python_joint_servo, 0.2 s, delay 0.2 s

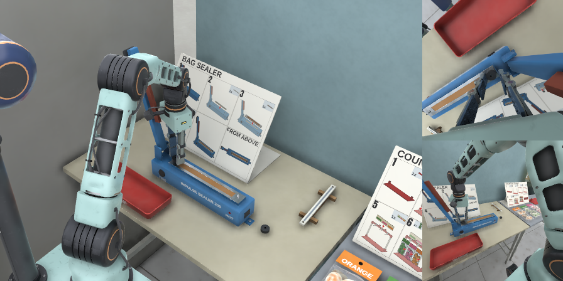R joints -18 30 2 96 -1 55 41, 510 173 99, -1 0 -100, 36 93 0, 34. Torso joints 285. Base. Camera -425 -657 1143, 63 47 -62, 61 -80 1
arm.servo_j([-0.318, 0.518, 0.032, 1.677, -0.012, 0.954, 0.717])
arm.gripper.move(0.034)
torso.move(0.285)
base.move(0.000, 0.000, 0.000)

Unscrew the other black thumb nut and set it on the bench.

arm.servo_j([-0.352, 0.523, -0.013, 1.672, 0.016, 0.956, 0.906])
arm.gripper.move(0.018)
